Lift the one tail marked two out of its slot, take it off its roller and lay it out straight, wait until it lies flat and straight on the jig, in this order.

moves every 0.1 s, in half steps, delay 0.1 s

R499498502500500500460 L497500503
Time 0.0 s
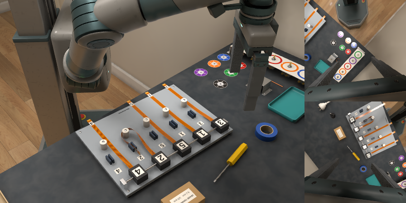C541 R549623403500600500497500600128e469583412 L581625534500600500496500600128e514593571

R490500502500496500460
R482502502500488502460
R466508504499474504460
R451514504500462506460
R435522506498448507468
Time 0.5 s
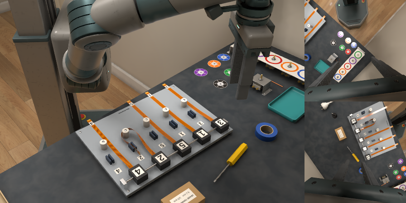C541 R547624403498600500489500599034e468584411 L581625534500600500496500600128e514594571

R419528506496436509500
R404536505495424512500
R394542504493414512500e422532451
R389548503491408513500e409518467 L497498503
R386550504491404513500e399514476
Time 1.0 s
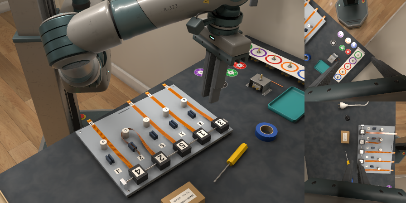C541 R530631403493600495444501583016e455589402 L581625534500600500496500600128e514594571

R388552505488404511500e393510485
R390556505488404511500e389516486
R393562502485404508500e386522487
R396566503485402506500e382538482
R402570502484402504500e379552479
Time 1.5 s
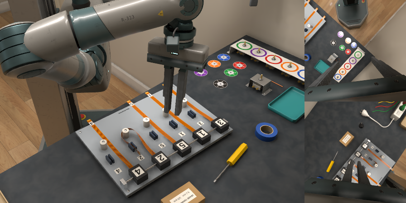C541 R509643404495598481405501531016e433592398 L581625534500600500496500600128e514594571

R408574504484402502500e384574471
R420578503486406501500e387578475
R433580504485412500500e400596469
R448576507489424499500
R463568507491434496500
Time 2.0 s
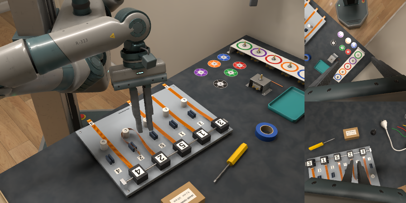C541 R492658404510595472406501467016e409606393 L581625534500600500496500600128e514594571

R477558506493450498500
R484548504495466497500
R491538504496480499500
R495530503
R497520503
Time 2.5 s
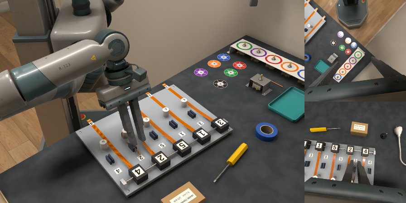C541 R488669405520594473419500441016e400623388 L581625534500600500496500600128e514595571

hold
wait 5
R496496501
R497494503
hold
hold
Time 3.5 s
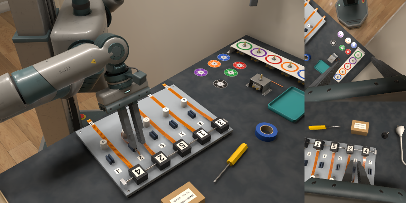C541 R488671405520594472420500441016e399624387 L581625534500600500496500600128e514594571

hold
R498500500
R500508500
R501520498500498500500
R502532500
R502538500
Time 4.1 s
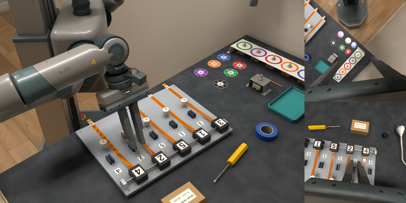C541 R488672405520594472420500440016e399625387 L581625534500600500496500600128e514594571

R500536500
R499530502
R499518502
R499508502
hold
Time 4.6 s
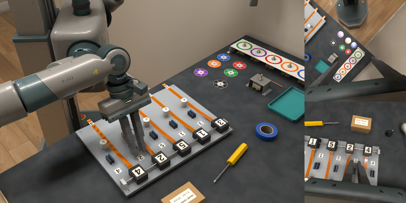C541 R488679404521594473420500440016e399627386 L581625534500600500496500600128e514594571

hold
hold
R499498502500500500484
hold
hold
hold
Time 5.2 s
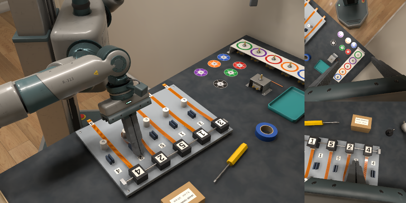C541 R488680404521594473420500440001e399627386 L581625534500600500496500600128e514594571

R498496500
R498492500
R498484500
R499474502
R499464502
R497458503
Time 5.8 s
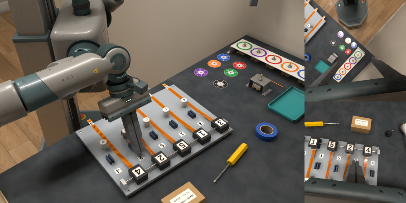C541 R488677404520594473420500440001e399627386 L581625534500600500496500600128e514594571

R497456503
R497462505
R497470503
R497480503
hold
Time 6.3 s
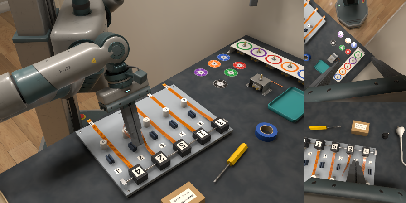C541 R488670405520594473420500440001e399624387 L581625534500600500496500600128e514594571

hold
hold
hold
R493496506500508500500
R486494512500518500500
R474492519500532500500
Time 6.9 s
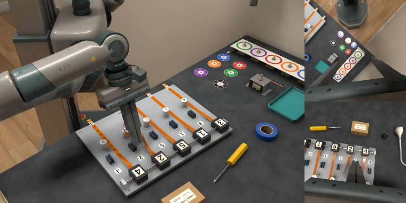C541 R488670405520594472419500441001e399623388 L581625534500600500496500600128e514594571

R464492528500544500500
R455492534500556500500
R448492540500568500500
R441494546500580500500
R438496548500586502500e514418548
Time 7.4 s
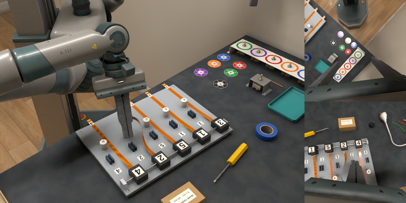C541 R480668411509594467404500472001e398612394 L581625534500600500496500600128e514594571

R438496550500590502500e529436532
R442498549501592504500e537452517
R447500550501594504500e542460510
R449502552503594505500e539458517
R453502553504592507500e537470507
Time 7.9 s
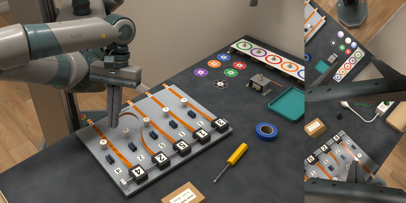C541 R469668420487594468406498533001e402598402 L581625534500600500496500600128e514594571

R457504552506592509500e534484498
R463506550509592510500e527496493
R469508549511592510500e515506486
R473510548512592507500e503512489
R480510550512592507500e492522484
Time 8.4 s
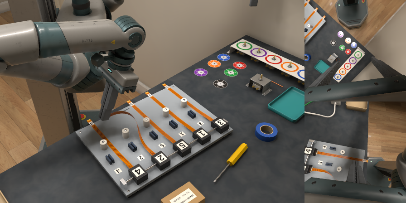C541 R462670430467594488444491582001e408595402 L581625534500600500496500600128e514594571

R483510549514592505500e481534480
R490512550516592504500e468550473
R494512549517592502500e456562472
R498512548516592500500e443566479
R505514546516590498500e433576480
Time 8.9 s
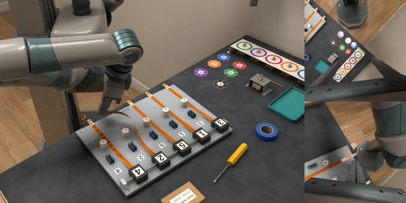C541 R459672438466593516497482598001e403602399 L581625534500600500496500600128e514594571

R508514541516590496500e429592481
R514516538515586494500e429604479
R516516533513582493500e428608483
R517514527511572493500e435590494
R516512523509562494500e444578499
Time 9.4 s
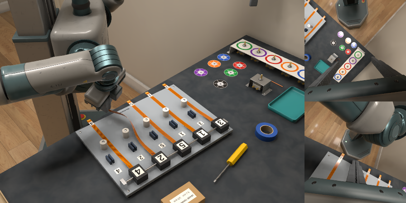C541 R462676447489590542556471577001e389619395 L581625534500600500496500600128e514594571

R513508517507548494500e457560502
R509506512505536495500e470548503
R506502507501522498500e482528500
hold
R500498502500504500500
